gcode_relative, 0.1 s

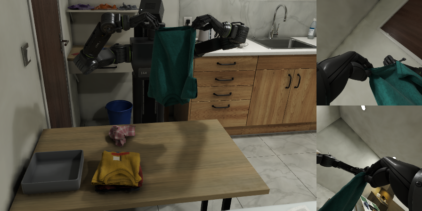R 496 -56 1286, 7 83 -56, 5 56 83, 0, tips 17 39 102, 20 49 106, 4 44 105, -10 40 103, -23 41 92. L 561 96 1296, 0 -93 -38, 0 38 -93, 0, tips 10 -45 100, 20 -46 105, 2 -51 107, -10 -42 102, -23 -44 92. Base. Camera 1717 -257 1489, -89 16 -42, 17 99 2

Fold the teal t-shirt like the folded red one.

T2 G91 G1 X0.0 Y0.0 Z0.0 A0.0 B0.0 C0.0 S0.5
